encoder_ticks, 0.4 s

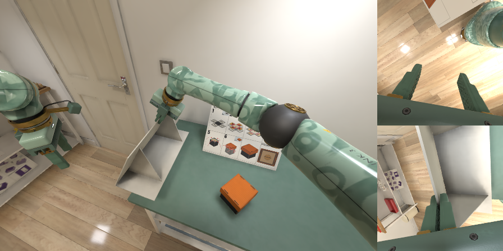R joints 83 -2 -78 53 105 -78 95, 569 112 1164, 18 46 -87, -30 -82 -49, 3. L joints -34 122 24 115 131 -78 -5, 383 361 1181, -1 -1 -100, -90 -43 1, 60. Torso joints 491. Base. Camera 110 0 1537, 75 -1 -66, -1 -100 0
2991,2020,1163,2652,3245,1163,3125,3,1667,3433,2319,3357,3534,1161,1989,60,491,0,0,2048

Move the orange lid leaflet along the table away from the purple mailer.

2960,2163,1192,2822,3298,1117,3050,0,1667,3433,2319,3358,3533,1161,1989,60,491,0,0,2048
